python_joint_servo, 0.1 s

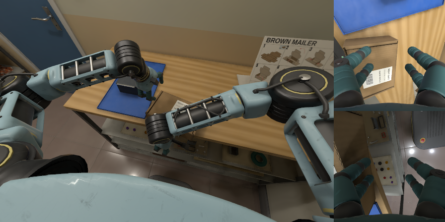R joints 91 -2 -111 111 72 -79 -49, 304 58 898, 22 -7 -97, -95 22 -23, 64, tips 19 -40 131, 19 40 131, -19 40 131, -19 -39 131. L joints 64 55 -63 127 -119 87 53, 470 161 1022, 41 -10 -91, 88 -21 42, 63, tips 19 40 131, 19 -40 131, -19 -39 131, -19 39 131. Torso joints 740. Base. Head 14 57. Camera 121 19 1427, 52 13 -84, 24 -97 0
right.servo_j([1.586, -0.041, -1.945, 1.935, 1.263, -1.377, -0.863])
right.gripper.move(0.064)
right.move_thumb(0.019, -0.040, 0.131)
right.move_index(0.019, 0.040, 0.131)
right.move_middle(-0.019, 0.040, 0.131)
right.move_ring(-0.019, -0.039, 0.131)
left.servo_j([1.118, 0.957, -1.108, 2.211, -2.082, 1.525, 0.916])
left.gripper.move(0.063)
left.move_thumb(0.019, 0.040, 0.131)
left.move_index(0.019, -0.040, 0.131)
left.move_middle(-0.019, -0.039, 0.131)
left.move_ring(-0.019, 0.039, 0.131)
torso.move(0.740)
base.move(0.000, 0.000, 0.000)
head.move(0.240, 1.000)

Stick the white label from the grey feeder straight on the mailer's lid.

right.servo_j([1.584, 0.000, -1.959, 1.892, 1.255, -1.341, -0.939])
left.servo_j([1.117, 0.957, -1.111, 2.210, -2.084, 1.520, 0.916])
left.gripper.move(0.064)
left.move_middle(-0.019, -0.040, 0.131)
left.move_ring(-0.019, 0.040, 0.131)
torso.move(0.741)
